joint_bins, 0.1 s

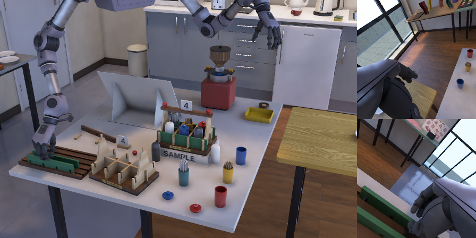R joints -33 28 72 -27 -31 103, 170 -569 74, 0 0 -100, 45 -89 0, 15, tips 15 32 124, 22 61 125, 5 62 125, -11 40 66, -27 38 60. L joints 31 21 103 34 -100 5, 573 328 477, -9 -16 -98, -98 16 7, 96, tips 15 12 123, 26 -105 124, 5 -106 125, -16 -106 122, -40 -102 103. Torso joints 678. Base. Camera 1624 -1128 966, -67 60 -44, 67 74 -1

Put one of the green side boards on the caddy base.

132 126 120 122 132 132 40 128 128 128 128 128 128 128 128 128 128 128 128 128 128 128 128 128 128 128 128 128 255 128 128 128 128 128 128 128 128 128 128 128 128 128 128 128 128 128 128 128
